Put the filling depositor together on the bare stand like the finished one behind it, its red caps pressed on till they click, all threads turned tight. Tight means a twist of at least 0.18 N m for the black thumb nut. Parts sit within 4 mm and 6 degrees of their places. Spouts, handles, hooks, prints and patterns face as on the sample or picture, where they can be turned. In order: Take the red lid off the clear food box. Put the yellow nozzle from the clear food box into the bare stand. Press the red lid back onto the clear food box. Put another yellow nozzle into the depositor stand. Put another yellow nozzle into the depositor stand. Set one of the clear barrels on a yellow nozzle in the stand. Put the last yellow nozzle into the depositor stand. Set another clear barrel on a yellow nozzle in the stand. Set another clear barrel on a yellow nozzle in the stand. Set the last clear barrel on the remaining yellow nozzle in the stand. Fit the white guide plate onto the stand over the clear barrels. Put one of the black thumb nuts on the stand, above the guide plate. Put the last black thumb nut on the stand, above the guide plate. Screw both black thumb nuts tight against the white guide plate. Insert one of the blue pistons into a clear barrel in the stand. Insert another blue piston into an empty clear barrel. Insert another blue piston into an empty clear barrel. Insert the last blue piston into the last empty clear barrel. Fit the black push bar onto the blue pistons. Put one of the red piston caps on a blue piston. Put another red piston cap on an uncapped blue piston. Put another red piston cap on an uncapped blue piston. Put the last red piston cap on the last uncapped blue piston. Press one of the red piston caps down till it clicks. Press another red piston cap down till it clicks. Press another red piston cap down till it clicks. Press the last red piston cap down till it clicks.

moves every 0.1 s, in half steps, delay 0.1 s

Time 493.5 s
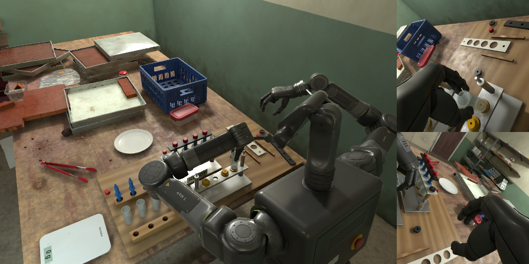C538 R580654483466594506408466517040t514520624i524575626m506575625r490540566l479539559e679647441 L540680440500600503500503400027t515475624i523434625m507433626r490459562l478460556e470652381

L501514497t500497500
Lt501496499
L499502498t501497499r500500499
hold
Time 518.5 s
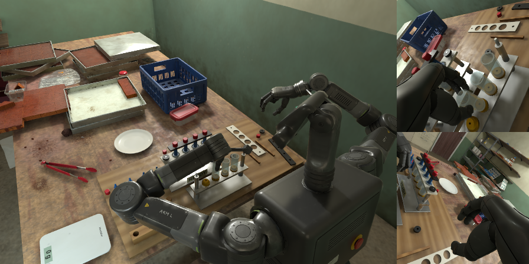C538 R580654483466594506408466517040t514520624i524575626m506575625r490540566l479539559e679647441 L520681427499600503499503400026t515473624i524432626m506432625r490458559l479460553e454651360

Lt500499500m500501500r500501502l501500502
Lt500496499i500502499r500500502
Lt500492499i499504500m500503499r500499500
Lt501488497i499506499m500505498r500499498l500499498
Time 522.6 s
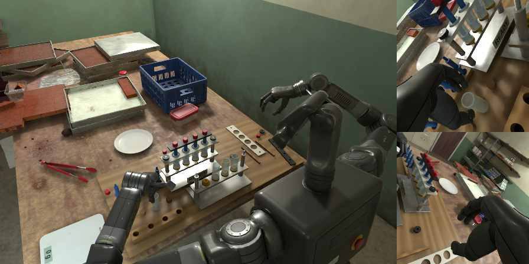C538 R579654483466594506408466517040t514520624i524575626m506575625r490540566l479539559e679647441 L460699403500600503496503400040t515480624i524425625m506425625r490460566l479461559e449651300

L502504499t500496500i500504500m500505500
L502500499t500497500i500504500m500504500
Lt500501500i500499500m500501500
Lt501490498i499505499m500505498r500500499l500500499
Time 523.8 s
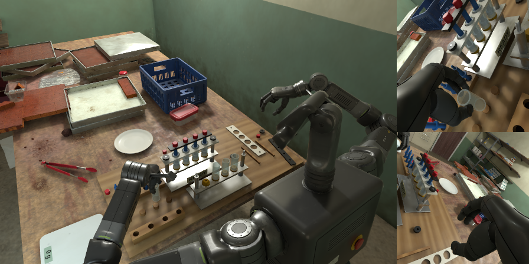C538 R579654483466594506408466517040t514520624i524575626m506575625r490540566l479539559e679647441 L462685404500600503496503400024t516472624i524433625m506434625r490460560l479460554e448648302

L568406520t500497499i500501500m500502499
L579412524r499498500l500499500
L586422527500498500500i500501500r499499501l500500501
L594434530r500499502l500500502e496466594
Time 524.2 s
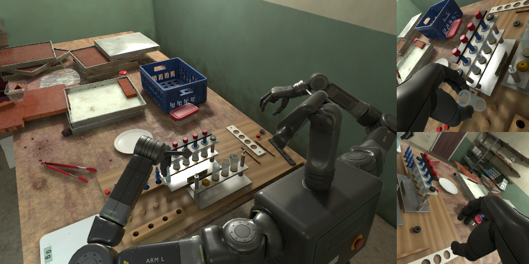C538 R579654483466594506408466517040t514520624i524575626m506575625r490540566l479539559e679647441 L474666408500600503497503400026t515474624i524432625m506433625r490459558l479459553e445645315

L600448533500498500500t500495499r500500501e502464600
L604472533500498500500t500494499i500503499m500503499l501500500
L606502532t500493499m500504499r500499498l500500499
L591540528500498500500l500499498
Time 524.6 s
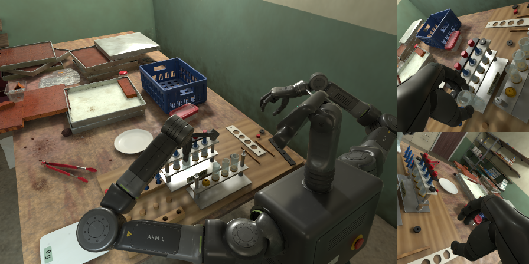C538 R579654483466594506408466517040t514520624i524575626m506575625r490540566l479539559e679647441 L494655415500600502498502400026t515473624i524432625m506433625r490459560l478459554e446639335

L571574521t500492499r500499498
L542596512t500494499
L521600504501500497500t500495499i499502500m500503499
L509578500t500497499i499501500m500502499r500500501l501501501e499540494
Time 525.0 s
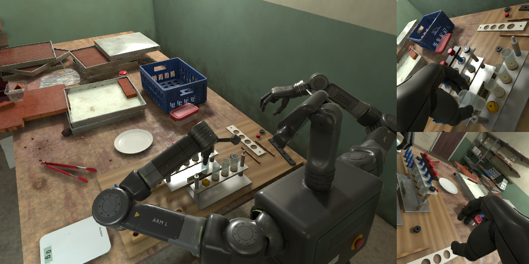C538 R580654483466594506408466517040t514520624i524575626m506575625r490540566l479539559e679647441 L509671420499600502499502400025t515473625i524432625m507433625r490458557l478458552e449646347

L501540497t500498499r500501502l501501502
L499508498i500501500r500501503l501501503
Lt500498500r500501503
Lt500494499i500502500m500503500
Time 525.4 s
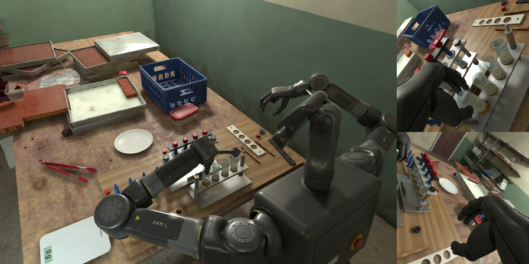C538 R580654483466594506408466517040t514520624i524575626m506575625r490540566l479539559e679647441 L510679420500600502500502400027t515474624i524432625m507433625r490459560l479460555e448648347

L499498498t501492498i499503499m500504499r500500499l500500499
L499504498r500499498
L497508497501500497500t500495499m500503499
L497510497t500496499
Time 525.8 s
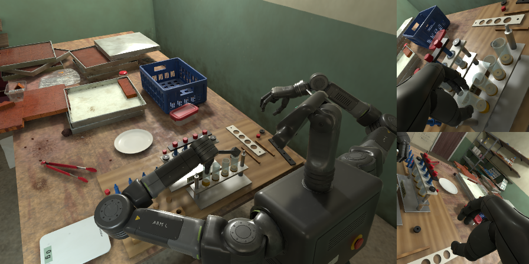C538 R580654483466594506408466517040t514520624i524575626m506575625r490540566l479539559e679647441 L510679420500600502499502400025t515473624i524432625m507434625r490458560l479460554e448649347

L497510497501500497500t500494499m500504499
L499512498t500493499l500499499
L499514498t500492499i500503500r499500499
Lt500493499
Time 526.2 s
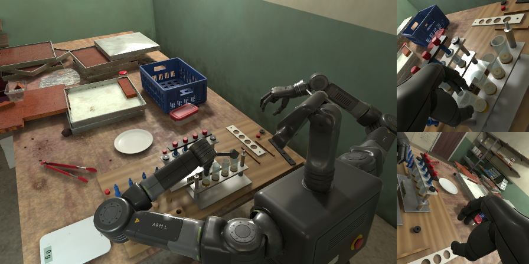C538 R580654483466594506408466517040t514520624i524575626m506575625r490540566l479539559e679647441 L509681420502600503499503400026t515474624i523432625m507434626r490458559l479460554e448651345

Lt500495499
L500500496t500496499i500502499m500503499
Lt500497499m500502499r500501501l501501501
Lt500497499i500501499r500501502l501501502
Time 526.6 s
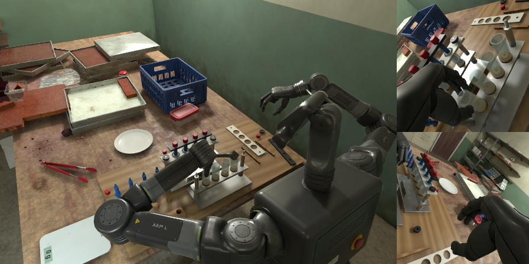C538 R580654483466594506408466517040t514520624i524575626m506575625r490540566l479539559e679647441 L509683420502600503499503400026t515474624i524433625m507434626r490458559l478459553e448651345

L499500498t500498499r500501503l501501503
Lt500496499i499501500
Rt500496501i499505501m500496498
Rt501487501i497515501m499483487
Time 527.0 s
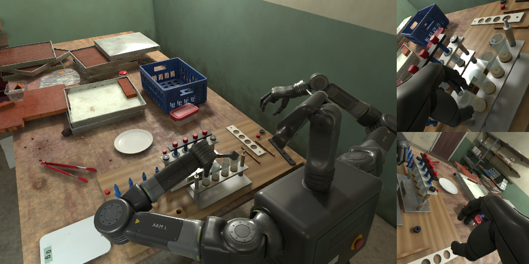C538 R580654483466594506408466517040t514520624i524575626m506575625r490540566l479539559e679647441 L509683420502600503500503400026t515474624i524432625m507434625r490459562l479460556e448651345

Rt500477500i495524499m499470468
Rt500474498i494524497m500476459
Rt500481497i494516497m501488466
Rm501498485
